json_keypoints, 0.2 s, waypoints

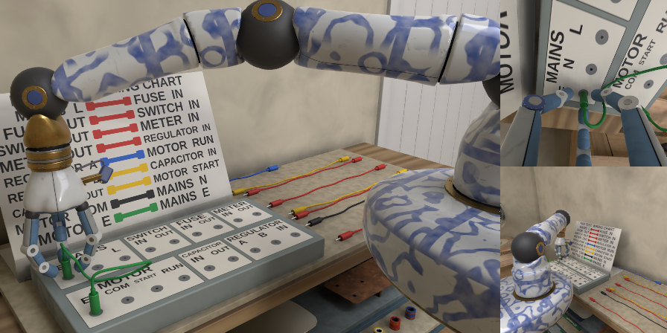R 478 472 79, -8 2 -100, -96 26 8, 30, tips 0 -26 148, 19 11 147, -19 11 147. Base. Camera -195 664 461, 73 -60 -34, -63 -77 0
{"arm": {"points": [488.4, 469.3, 198.2, 502.7, 464.9, 76.5, 454.3, 478.2, 80.8], "thumb": [0.0, -26.4, 147.9], "index": [18.8, 10.9, 146.8], "middle": [-18.7, 10.6, 146.8]}, "base": [0.0, 0.0, 0.000]}

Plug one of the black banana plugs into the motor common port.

{"arm": {"points": [503.0, 451.6, 237.9, 516.0, 447.6, 116.3, 469.8, 460.3, 120.4], "thumb": [0.0, -22.8, 147.4], "index": [19.2, 11.0, 146.9], "middle": [-18.4, 10.5, 146.9]}}
